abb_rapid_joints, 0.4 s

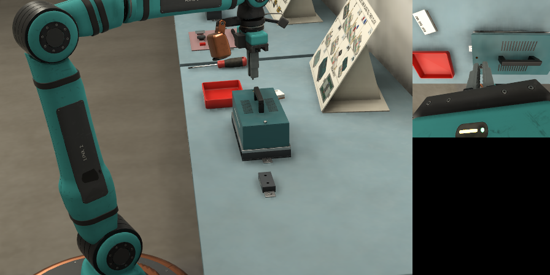R joints -7 -12 107 0 85 -166, 529 57 153, 0 -1 -100, -12 -99 1, 8. Base. Camera -268 -1447 782, 36 83 -43, 91 -42 -5
MoveAbsJ [-7.0,-12.1,107.1,-0.3,85.0,-165.9], vmax, fine, tool0;
g_MoveTo 7.6;
Set_base [0.0,0.0,0.0];

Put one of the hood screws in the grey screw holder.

MoveAbsJ [0.7,-15.0,108.2,-0.1,86.9,-132.7], vmax, fine, tool0;
g_MoveTo 0.0;
